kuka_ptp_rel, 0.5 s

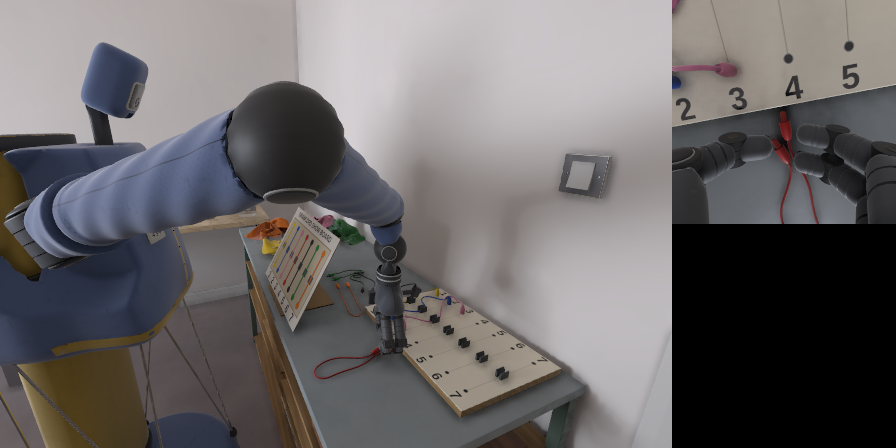R joints 113 37 -124 109 -66 11 -111, 735 -219 30, 0 0 -100, 0 -100 0, 22, tips 0 -23 158, 15 21 160, -15 21 160. Torso joints 563. Base. Camera 519 -889 566, 13 95 -29, 99 -14 -1

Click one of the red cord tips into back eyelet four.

PTP_REL {A1 -1.94, A2 -0.14, A3 -0.31, A4 -0.41, A5 0.95, A6 -1.76, A7 0.05}
